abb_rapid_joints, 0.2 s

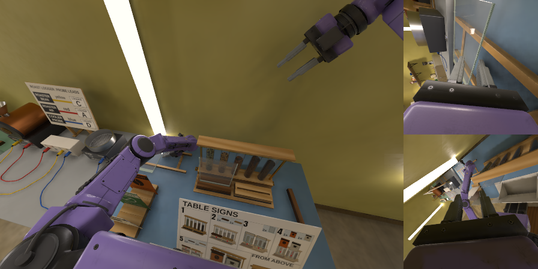R joints 129 26 70 47 111 120 11, 581 -147 1313, -1 60 -80, -38 -74 -55, 40. L joints 79 11 44 48 -63 -119 -89, 549 353 786, -17 86 -48, 0 -49 -87, 30. Torso joints 759. Base. Camera 128 16 1474, 67 14 -73, 20 -98 0
T_ROB_R: MoveAbsJ [129.1,26.2,70.0,46.7,110.6,120.2,10.6], vmax, fine, tool0;
T_ROB_R: g_MoveTo 40.4;
T_ROB_L: MoveAbsJ [79.2,11.4,44.3,48.2,-62.6,-119.0,-89.5], vmax, fine, tool0;
T_ROB_L: g_MoveTo 30.4;
Set_torso [758.8];
Set_base [0.0,0.0,0.0];

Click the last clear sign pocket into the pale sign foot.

T_ROB_R: MoveAbsJ [129.1,26.3,70.0,46.8,110.6,120.2,10.6], vmax, fine, tool0;
T_ROB_L: MoveAbsJ [78.8,13.0,43.6,48.6,-64.6,-116.5,-91.0], vmax, fine, tool0;
Set_base [0.1,0.0,0.0];
